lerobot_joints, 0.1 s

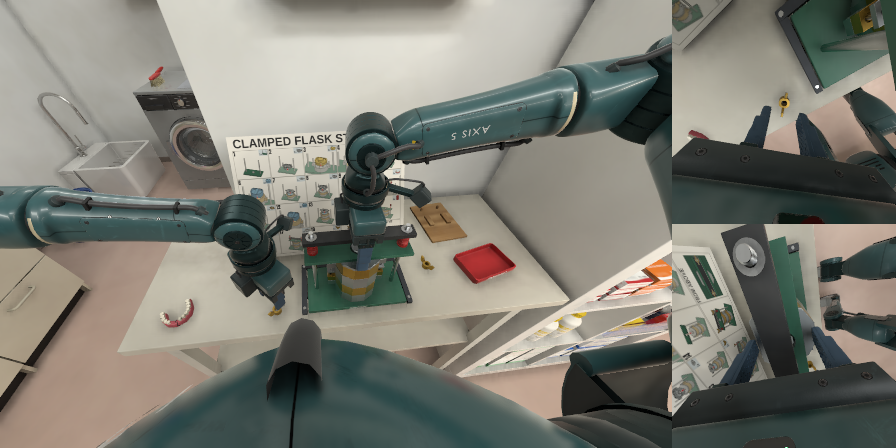R joints 110 31 -109 116 -79 75 -9, 381 -87 155, 1 0 -100, -100 1 -1, 75. L joints 89 33 -104 121 82 -78 43, 345 91 69, 0 0 -100, -72 -70 0, 36. Torso joints 423. Base. Head -7 46. Camera 109 -10 502, 69 -9 -72, -12 -99 0
{"right_j1.pos": 109.6, "right_j2.pos": 30.7, "right_j3.pos": -108.9, "right_j4.pos": 115.5, "right_j5.pos": -78.6, "right_j6.pos": 75.2, "right_j7.pos": -8.7, "right_grip.pos": 68, "left_j1.pos": 89.4, "left_j2.pos": 33.5, "left_j3.pos": -103.7, "left_j4.pos": 121.3, "left_j5.pos": 82.5, "left_j6.pos": -78.3, "left_j7.pos": 42.8, "left_grip.pos": 33, "t1.pos": 422.7, "forward.pos": 0.0, "left.pos": 0.0, "turn_left.pos": 0.0, "pan.pos": -7.1, "tilt.pos": 45.7}

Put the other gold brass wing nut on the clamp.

{"right_j1.pos": 110.6, "right_j2.pos": 30.9, "right_j3.pos": -107.9, "right_j4.pos": 115.4, "right_j5.pos": -77.2, "right_j6.pos": 76.4, "right_j7.pos": -9.1, "right_grip.pos": 68, "left_j1.pos": 89.5, "left_j2.pos": 33.5, "left_j3.pos": -103.7, "left_j4.pos": 121.4, "left_j5.pos": 82.5, "left_j6.pos": -78.4, "left_j7.pos": 42.8, "left_grip.pos": 33, "t1.pos": 422.7, "forward.pos": -0.2, "left.pos": 0.0, "turn_left.pos": 0.0, "pan.pos": -6.9, "tilt.pos": 45.6}
